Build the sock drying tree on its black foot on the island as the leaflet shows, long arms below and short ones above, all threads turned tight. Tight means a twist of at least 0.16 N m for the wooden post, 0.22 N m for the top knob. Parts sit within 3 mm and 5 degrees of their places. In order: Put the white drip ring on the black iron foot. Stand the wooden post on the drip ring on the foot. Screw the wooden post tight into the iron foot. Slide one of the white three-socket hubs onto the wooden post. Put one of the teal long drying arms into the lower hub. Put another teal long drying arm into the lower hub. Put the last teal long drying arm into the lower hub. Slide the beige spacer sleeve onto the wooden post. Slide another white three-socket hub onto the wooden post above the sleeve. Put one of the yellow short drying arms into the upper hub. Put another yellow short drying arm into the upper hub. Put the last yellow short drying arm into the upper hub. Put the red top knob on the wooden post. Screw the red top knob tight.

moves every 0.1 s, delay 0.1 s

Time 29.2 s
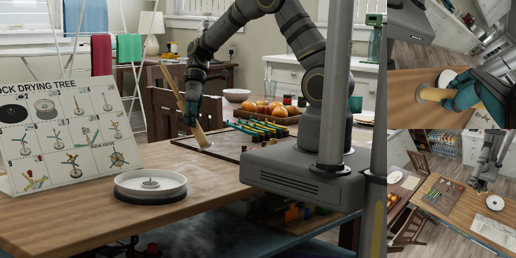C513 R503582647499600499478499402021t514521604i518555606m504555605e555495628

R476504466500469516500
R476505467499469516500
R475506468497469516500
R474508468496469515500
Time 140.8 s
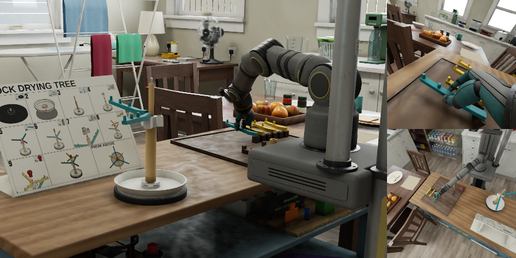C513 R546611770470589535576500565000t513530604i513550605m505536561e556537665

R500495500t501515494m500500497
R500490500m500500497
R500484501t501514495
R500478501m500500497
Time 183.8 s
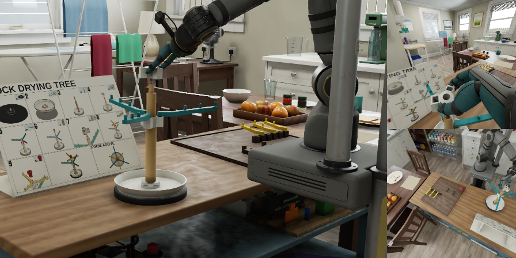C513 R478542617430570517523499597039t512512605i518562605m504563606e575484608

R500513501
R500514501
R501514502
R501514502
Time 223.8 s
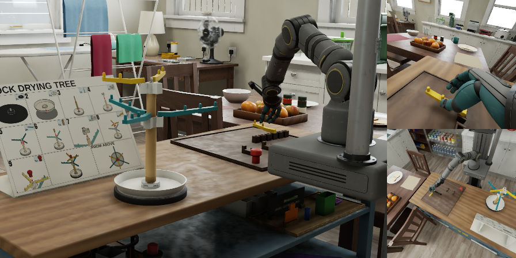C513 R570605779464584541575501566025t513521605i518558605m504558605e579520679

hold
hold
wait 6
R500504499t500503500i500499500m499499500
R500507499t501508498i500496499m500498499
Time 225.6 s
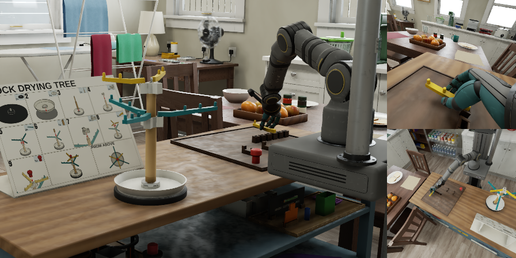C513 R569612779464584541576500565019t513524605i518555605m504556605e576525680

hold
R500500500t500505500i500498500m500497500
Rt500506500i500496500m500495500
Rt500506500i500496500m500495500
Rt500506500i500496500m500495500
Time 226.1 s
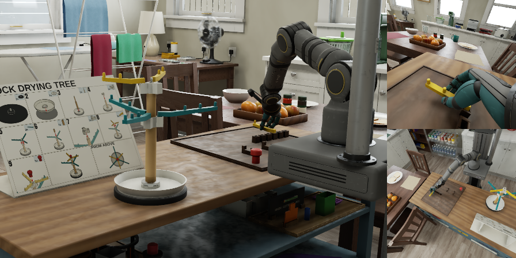C513 R569612779464584541576500565013t513527605i517553605m504552605e576525680

Rt500505500i500496500m500494500
Rt500500499i500496500m500500499
Rt500505498i500499499m500498498
Rt501512496i500496498m500496498
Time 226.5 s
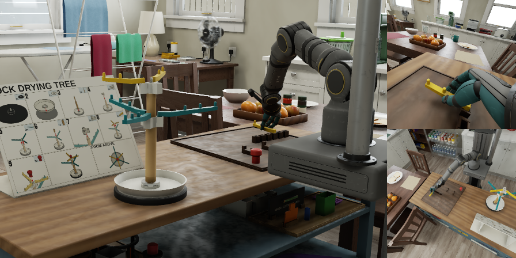C513 R569612779464584541576500565010t513528605i518550606m504551606e576525680

Rt502518494i500492497m500494498
Rt502518494i500490497m500493498
R500499500m500493497
R500496500t501516494i499490496
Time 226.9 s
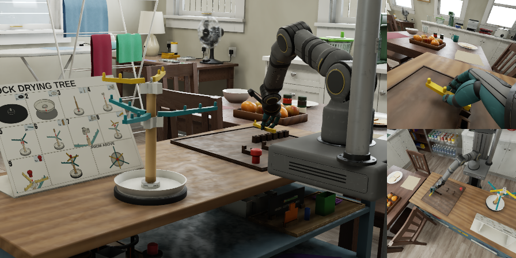C513 R569612779464584541576500565007t513531604i518550605m503550606e576525680

R500492500
R501486500
R501482500
R500477500e507485496
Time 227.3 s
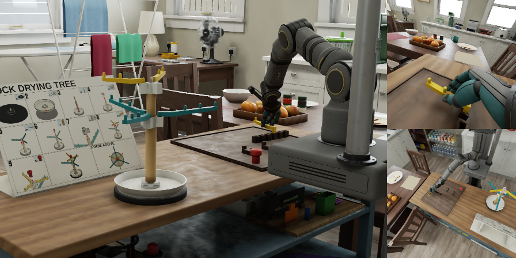C513 R569608779464584541576500565007t513531605i518550605m503550606e577523679

R500475500e508484495
R500475500e509484495
R500477500
R500485500
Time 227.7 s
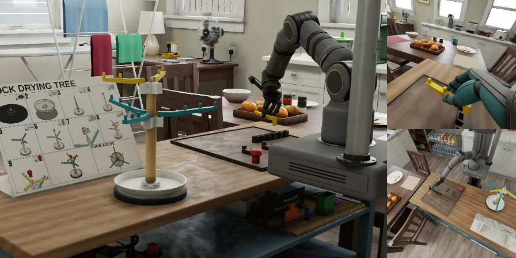C513 R569599779464584541576500565007t513531605i518550605m503550606e580517678

hold
hold
hold
R492496491500493500500
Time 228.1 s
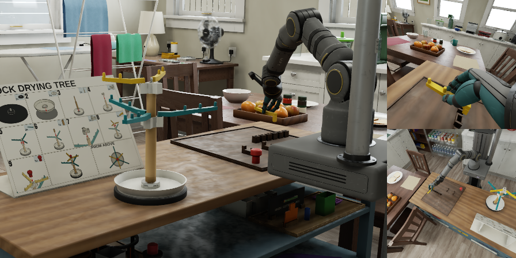C513 R570596779464584541576500565007t513531605i518550605m503550606e582515677

R485493481501487500500
R481492474501483500500
R482494472500483501500
R482492472499483501500
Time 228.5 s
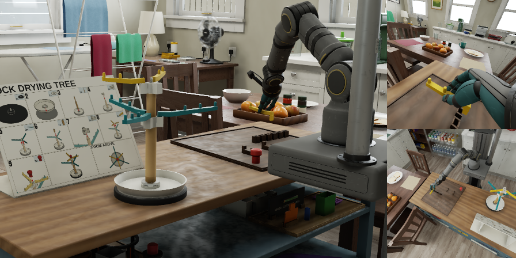C513 R564594772458583536564499577007t513531605i518550605m503550605e577511672

R479487469500480501500
R474483461502474501500
R470481453502469501500
R468481448501466501500
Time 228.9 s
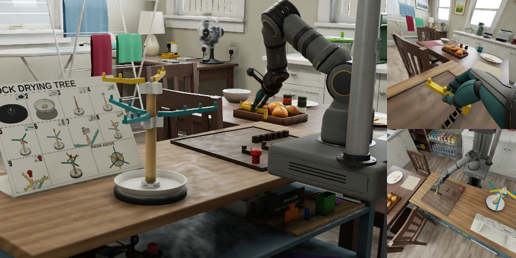C513 R555590758448583522539500592007t513531605i518550605m503550605e563510659

R470482446500465500500
R472482445500465500500
R474481444500465499500
R476480444500464498500
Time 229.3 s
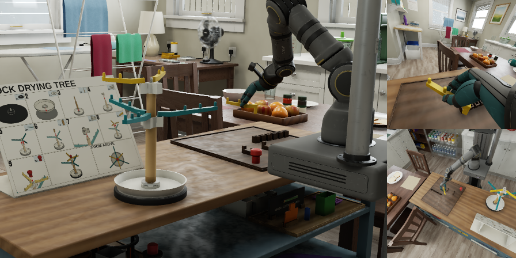C513 R544583736443582499496498600007t513531605i518550605m503550605e564502649

R478480444500464498500
R479479444500464497500e520481482
R480478445500465497500e520483481
R481477446501465497500e522484482
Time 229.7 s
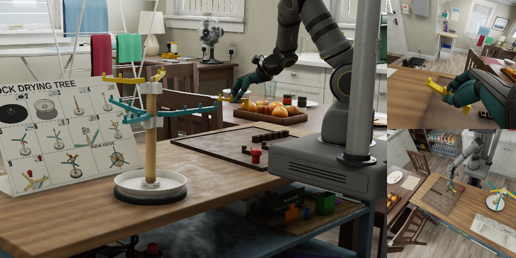C513 R536575714452584476452498588007t513531605i518550605m503550605e572493641

R483475447502465497500e524485484
R483473447502464497500
R483472448502464498500
R482471449503464498500
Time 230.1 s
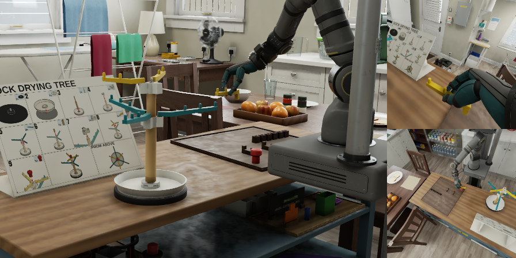C513 R529566693470587460419498558007t513531605i518550605m503550605e581487635

R481470450503465499500
R480469449502465499500
R478469448501465500500
R475469447500465500500
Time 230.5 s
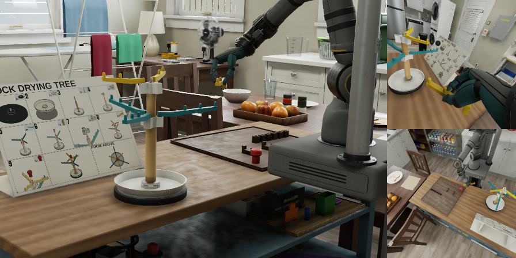C513 R523555673491588454401498516007t513531605i518550605m503550605e589484632

R472470445499466500500
R470473442498467500500t500516494i499490496m501493497e479506490
R468477439497468500500e473508489
R467482437496470499500e469511488
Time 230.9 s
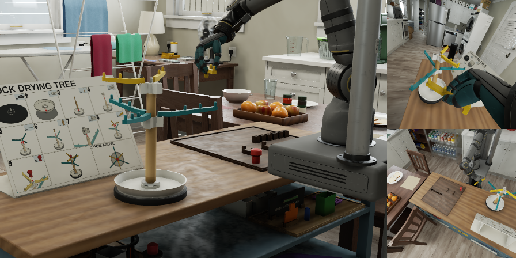C513 R513544652512588453404498473007t513531605i517550605m503550605e586485629

R466487436495473499500e467513488
R466491436494475498500
R466494436494477497500
R468497437494479497500
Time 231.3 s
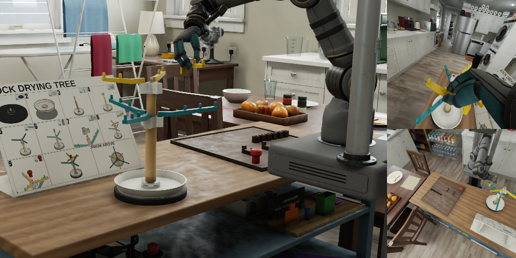C513 R501539627530585456420498441007t513531605i517550605m504550605e574489624

R471499442495482497500
R477500453495486497500
R483500467496491498500
R491500483
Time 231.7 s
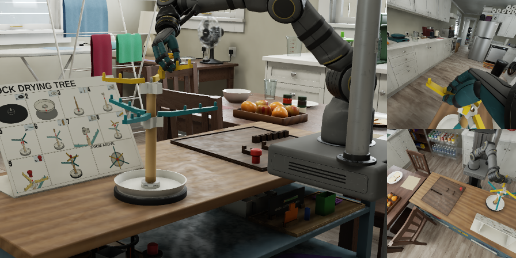C513 R491539606544580460435498424007t513531605i517550605m504550605e561499621

R497499494499499500500
hold
hold
R501500502500500501500
hold
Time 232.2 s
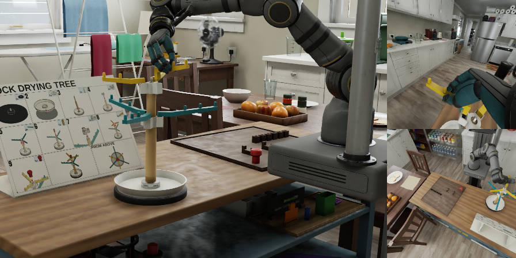C513 R490539603545579460437497423007t513531605i517550605m504550605e558501621

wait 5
R501499502
hold
hold
hold
R501501501
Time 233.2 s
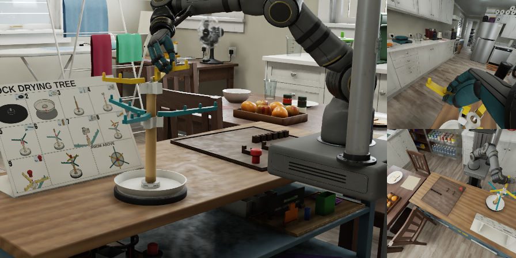C513 R490539604545580460437497422007t513531605i517550605m504550605e558501621

R501504501501501500500
R501507501e500501495
R501508501
R500508501500501499500
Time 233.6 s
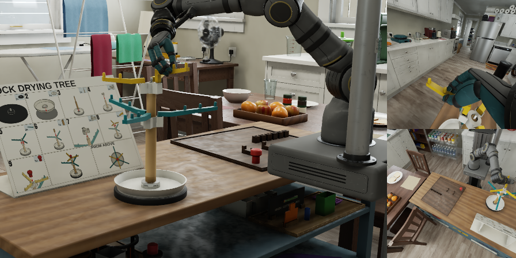C513 R490541604545580460436497423007t513531605i517550605m504550605e558501620

R500508502499501498500
R500508502498500498500
R500508502498500498500
R501507502
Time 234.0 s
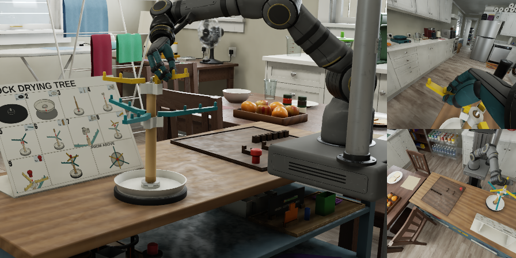C513 R490544604546579459436498423007t513531605i517550605m504550605e557502620

R501505501499500499500
R501502501
hold
hold
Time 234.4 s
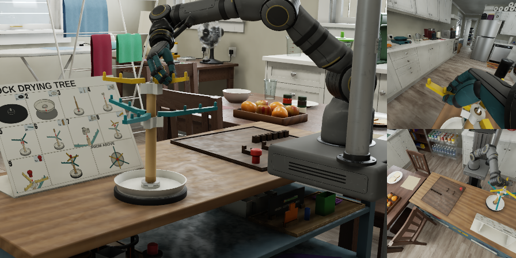C513 R490546604547578458436498423007t513531605i517550605m504550605e557503620

hold
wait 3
R501500501499500499500t500508498i500495499m500496499
Rt500501500i500499500m500499500
Rt500499500i500501500m500501500
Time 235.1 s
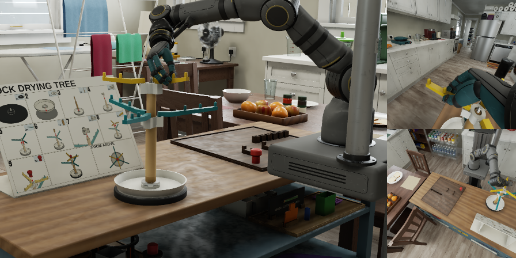C513 R490546604548577458436498423008t512530605i517550605m503550606e556503620

R501498501t500499500i500502500m500502500
R501492502t500499499i500502499m500503499
R502485505501500501500t500498500i500503500m500503500
R506477512502500502500t500491499i500509500m500508499
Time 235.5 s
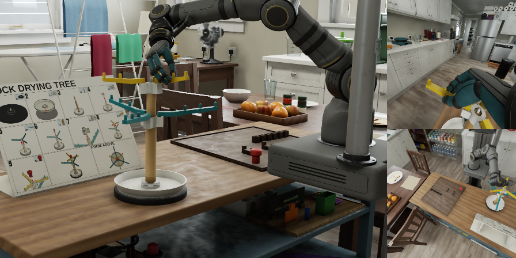C513 R490545604548577458436498423012t512528605i517553605m503553605e556503620

R511473521502499503500t500486500i500514501m500512500
R519474536503498504500t500483500i500517500m500515500
R525479548504498505500t500485500i501514500m500513500
R531487557506497506500i501507500e514487511
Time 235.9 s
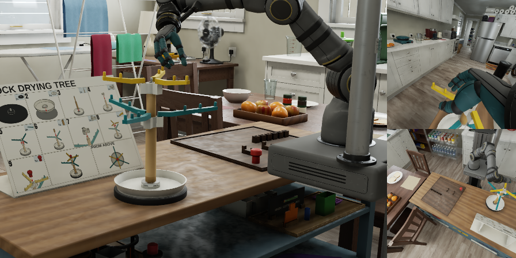C513 R495536613545580461437497422042t512513605i517569605m503567605e560500623

R534496561506496506500i500502500
R537507561506495506500
R538516560506495507500
R539525557507495508500
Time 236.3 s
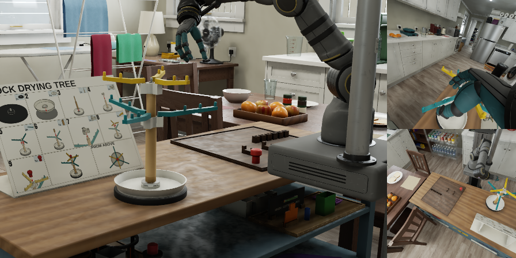C513 R507535636539587469441498420054t512506605i517573605m503573605e565495628

R539532553507495508500e509495508
R539539548508496509500e508495506
R539545544508496510500
R539549540508497510500
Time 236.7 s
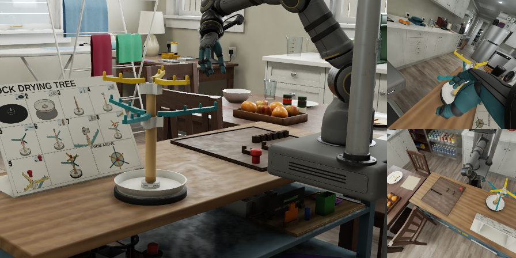C513 R521548655530593478445498416054t512506605i517573605m503573605e570492631

R538552537508497510500
R536555534508498510500
R535557532508498510500e493507513
R535558531507498509500e488512516
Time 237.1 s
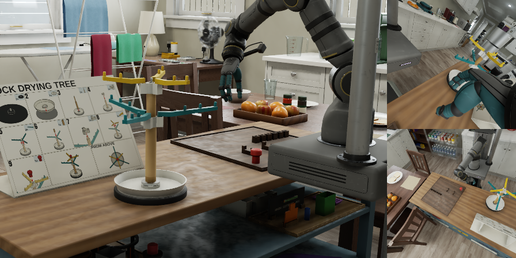C513 R535569669517598488448498415054t512506605i517573605m503573605e571492635

R534558530507498509500e485516521
R533557529506499508500e486519526
R531554527506499507500e487522529
R526546523505499506500e490522528
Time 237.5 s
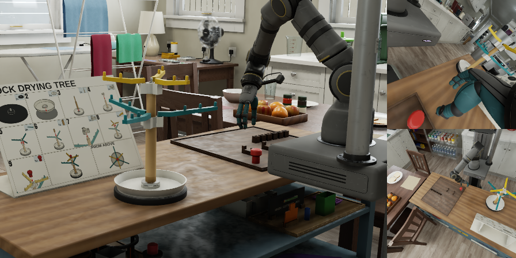C513 R547591681506600496450499414054t512506605i517573605m503573605e566498643

R520535518504499505500e493518523
R512520511
hold
R501501501
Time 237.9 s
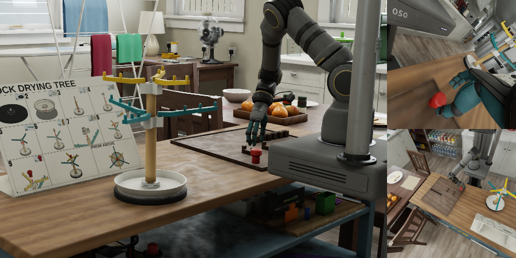C513 R553603687500600500450500413054t512506605i517573605m503573605e563505652

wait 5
R500500500
hold
hold
R499504500t500502500i500499500
R499509500t501508500i500495500m500498500
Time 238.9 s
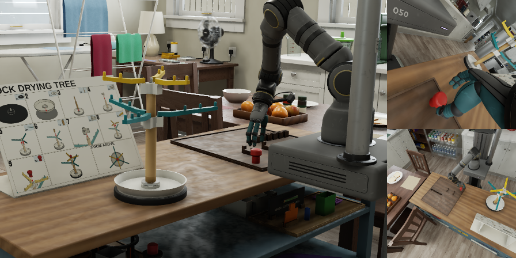C513 R553603687500600500450500413054t512506605i517573605m503573605e563505652

R500514501t500502500i500499500m500499500
R500515501t501507500i500495500m500496500
R500515501t500498500i501500500m500499500
R500512501t500497500
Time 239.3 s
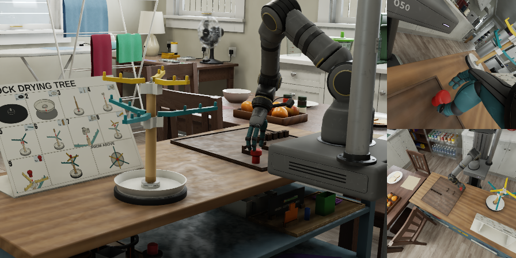C513 R553607687500600500450500413047t513511605i517570605m503571605e562507654

R501507500i500502500
hold
R500500500
hold
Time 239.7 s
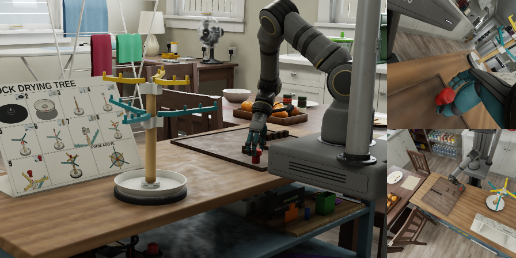C513 R553611687500600500450500413049t513508605i518570605m503570605e561509656

hold
Rt500505500i500495500m500495500
hold
Rt500505500i500495500m500495500
Rt500504500i500495500m500495500
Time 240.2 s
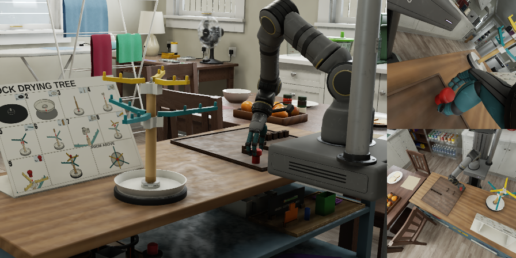C513 R553611687500600500450500413042t513512605i518566605m503566605e561509656

Rt500504500i500495500m500495500
Rt500504500i500495500m500495500
Rt500504500i500495500m500495500
Rt500505500i500495500m500495500
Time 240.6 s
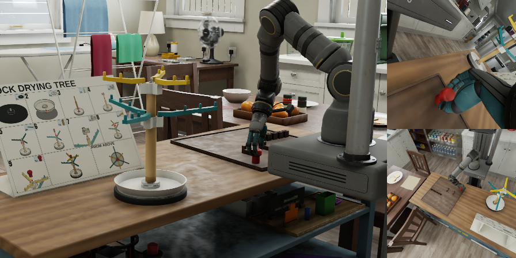C513 R553611687500600500450500413032t513516605i517560605m503560605e561509656

Rt500500499i500494500m500499500
Rt500504499i500497499m500499499
Rt501512498i500495499m500497499
Rt501517497i500493498m500496499
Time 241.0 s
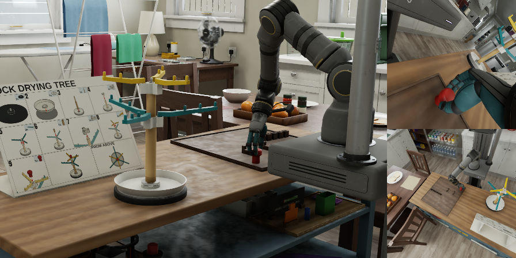C513 R553611687500600500450500413029t513516604i518557605m503559605e561509656

R500497501t501512498i500494498m500497499
R500492501t501512498i500492498m500495499
R500485501
R501478500i499492498
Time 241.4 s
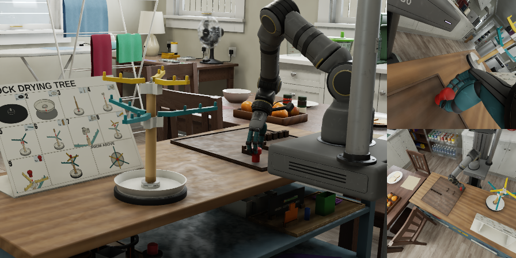C513 R553609687500600500450500413027t513518605i518558605m503559605e561508655

R500475500e506487490
R500475500e506488489
R500480500e505491492
hold
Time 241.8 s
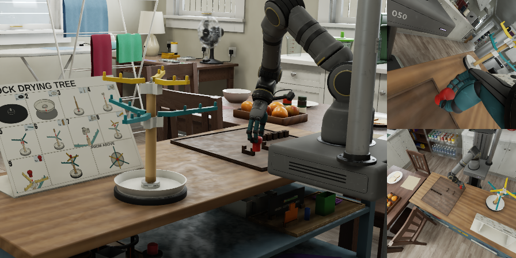C513 R553600687500600500450500413027t513518605i517558605m503558605e564504652

hold
hold
hold
Re510495506
Re521490511
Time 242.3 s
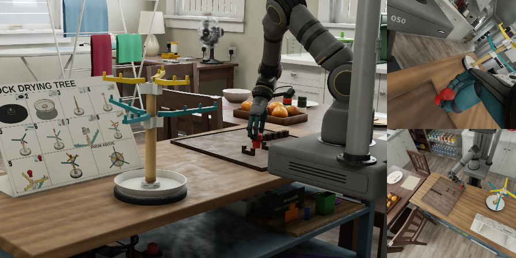C513 R553598687500600500450500413027t513518605i517558605m503558605e564502651

R501499501e527488514
Re527489513
Re526491513
Re526494512
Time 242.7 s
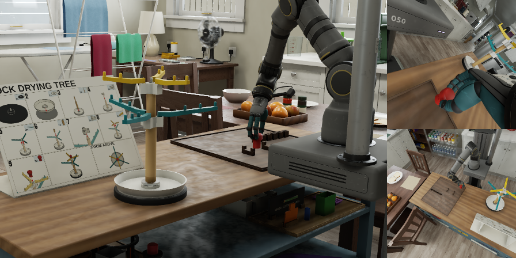C513 R553598687500600500451500413027t513518605i517558605m503558605e573498655

Re525495512
Re524497512
hold
hold
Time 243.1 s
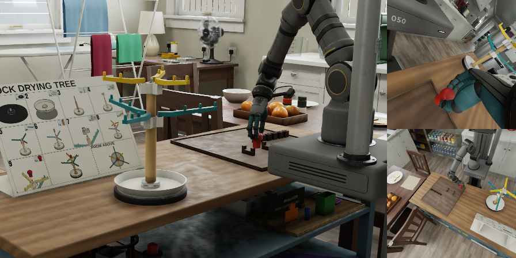C513 R553598687500600500450500413027t513518605i517558605m503558605e582496660

Re504500502
hold
hold
hold
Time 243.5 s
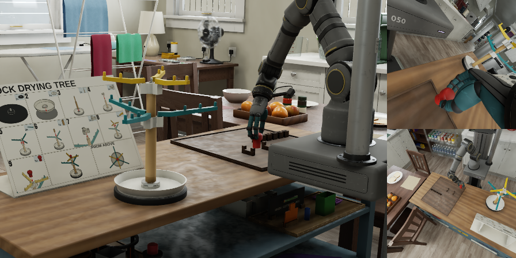C513 R553598687500600500450500413027t513518605i517558605m503558605e585496661

R494490495500500501500t500512497m501495498
R486479488500501501500
R477466480
R471458475500501501500
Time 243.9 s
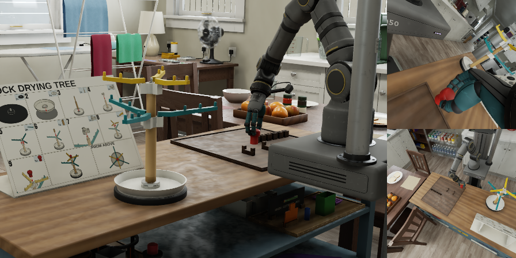C513 R550593684500600500450500413027t513518605i517557605m504558605e585494658

R467453472
R464450471t500515497i500492498
R462450470500498500500t501516496i500490498m500494498
R461451469499496499500t501517496i500490497
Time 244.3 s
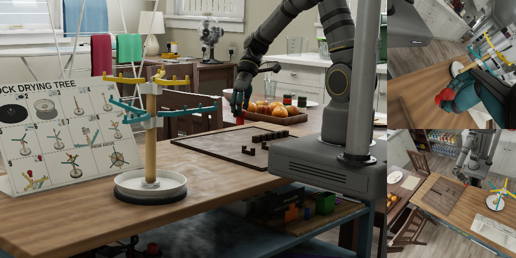C513 R537576673499600501449500414027t512518604i518557605m504558605e588488647

R461452469499495499500
R461453468499494499500m500493498
R461454467499494498500
R461456464498494498500
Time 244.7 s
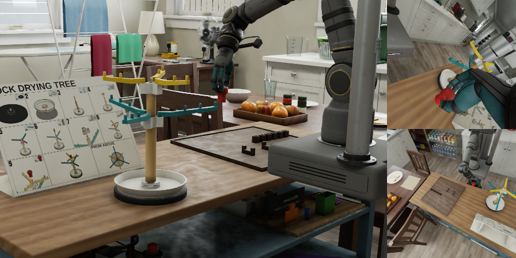C513 R523557661501600501456501410027t512518604i518557605m503558605e589485640

R461458462498495498500
R462461459498496499500
R462465455499497499500
R462470453
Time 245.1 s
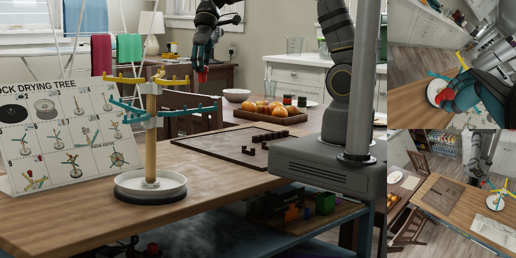C513 R508542646504600499461501408027t512518604i518557605m503558605e584486639

R460477451500501501500
R459484451500502502500
R457492453501503504500
R457499457501502504500
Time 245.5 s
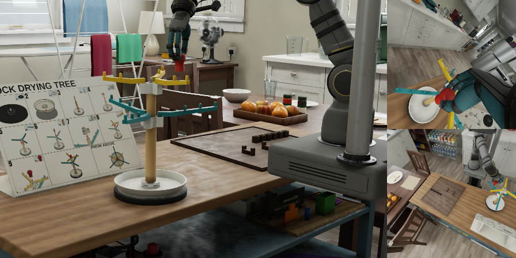C513 R493534627504600500461501408027t512518604i518557605m503558605e576489637

R462504465501502504500
R470505474501502504500
R482504487t502517496
hold
